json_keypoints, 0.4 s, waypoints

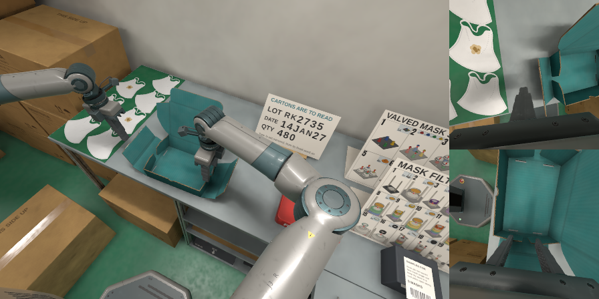R 610 -65 78, 2 -1 -100, 100 4 2, 60. L 592 298 89, 4 -21 -98, 4 -98 21, 0. Base. Camera 245 -236 750, 57 19 -80, 41 -91 7
{"right": {"points": [608.0, -64.3, 198.0, 570.2, -66.5, 77.4, 649.7, -63.5, 78.7]}, "left": {"points": [587.1, 323.1, 206.6, 592.8, 288.4, 91.4, 592.0, 307.9, 87.2]}, "base": [0.0, 0.0, 0.000]}

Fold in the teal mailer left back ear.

{"right": {"points": [610.0, -64.5, 186.3, 569.4, -66.0, 66.2, 650.8, -62.3, 66.3]}, "left": {"points": [589.0, 321.5, 186.5, 594.7, 286.9, 71.3, 593.9, 306.5, 67.1]}, "base": [0.0, 0.1, 0.000]}
